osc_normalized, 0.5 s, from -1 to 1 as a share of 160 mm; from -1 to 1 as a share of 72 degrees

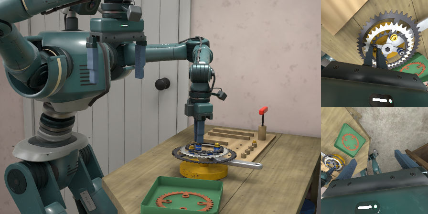R 436 -400 1206, 0 1 -100, -39 -92 0, 110. L 448 80 950, 0 1 -100, 66 -75 0, 12. Base. Camera 945 -1261 1339, -42 89 -20, 90 43 1

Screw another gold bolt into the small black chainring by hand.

[0.000, 0.000, 0.000, 0.000, 0.000, 0.000, -1.00, 0.000, 0.000, 0.000, 0.001, 0.005, -0.772, 0.85, 0.000, 0.000, 0.000]
